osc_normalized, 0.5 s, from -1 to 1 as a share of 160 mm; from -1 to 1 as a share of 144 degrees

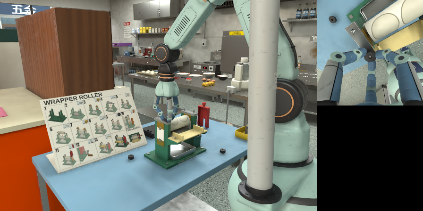R 383 75 198, -1 0 -100, -87 -48 1, 19, tips 0 -17 147, 11 13 145, -14 12 146. Base. Camera -285 672 501, 74 -61 -27, -64 -77 0

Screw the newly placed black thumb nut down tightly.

[0.000, 0.000, 0.000, 0.000, 0.000, 0.000, 0.48, -0.006, -0.121, 0.028, 0.144, 0.039, 0.043, -0.117, 0.109, 0.048, 0.000, 0.000, 0.000]
